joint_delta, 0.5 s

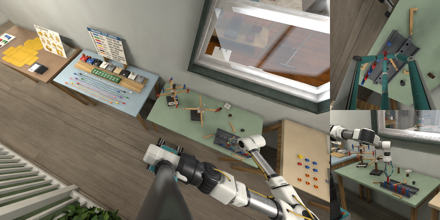R joints 47 97 -72 127 77 -67 32, 345 -497 142, 0 0 -100, 100 4 0, 8, tips 0 -9 199, 9 6 199, -10 6 199. Torso joints 422. Base. Camera 34 10 1178, 35 16 -92, 39 -92 -1

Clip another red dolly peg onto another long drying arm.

R567388598596534305183492t500510497i486492494m514492494 B500500500
